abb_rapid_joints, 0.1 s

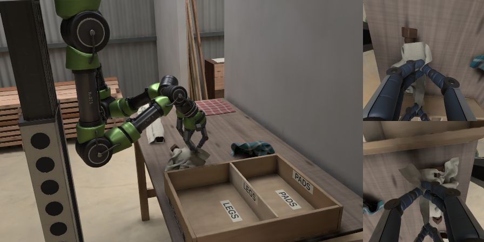R joints -17 -9 127 -12 -78 -163, 439 -135 124, 1 0 -100, -100 2 -1, 0, tips 0 -8 145, 12 4 145, -12 4 146. L joints -37 1 116 -24 -83 -147, 445 -1 123, 1 0 -100, 100 0 1, 0, tips 0 5 147, 12 -7 147, -12 -5 148. Torso joints 707. Base. Camera 96 -1283 685, 23 91 -35, 96 -26 -4
T_ROB_R: MoveAbsJ [-17.2,-9.4,126.7,-12.3,-78.3,-163.4], vmax, fine, tool0;
T_ROB_R: g_MoveTo 0.0;
T_ROB_R: Set_thumb [0.0,-7.8,145.3];
T_ROB_R: Set_index [11.5,4.3,145.5];
T_ROB_R: Set_middle [-11.5,4.3,146.1];
T_ROB_L: MoveAbsJ [-37.4,0.7,116.1,-23.6,-83.1,-147.0], vmax, fine, tool0;
T_ROB_L: g_MoveTo 0.0;
T_ROB_L: Set_thumb [0.0,5.0,146.8];
T_ROB_L: Set_index [11.5,-6.7,147.2];
T_ROB_L: Set_middle [-11.5,-5.2,147.7];
Set_torso [707.3];
Set_base [0.0,0.0,0.0];

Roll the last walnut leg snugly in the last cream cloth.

T_ROB_R: MoveAbsJ [-17.7,-12.2,130.9,-12.7,-78.9,-163.2], vmax, fine, tool0;
T_ROB_R: Set_thumb [0.0,-0.7,142.1];
T_ROB_R: Set_index [11.5,1.6,144.3];
T_ROB_R: Set_middle [-11.5,-0.7,144.2];
T_ROB_L: MoveAbsJ [-39.9,-0.9,119.6,-25.5,-85.0,-145.8], vmax, fine, tool0;
T_ROB_L: Set_thumb [0.0,-5.5,142.1];
T_ROB_L: Set_index [11.5,0.7,144.0];
T_ROB_L: Set_middle [-11.5,3.6,144.0];
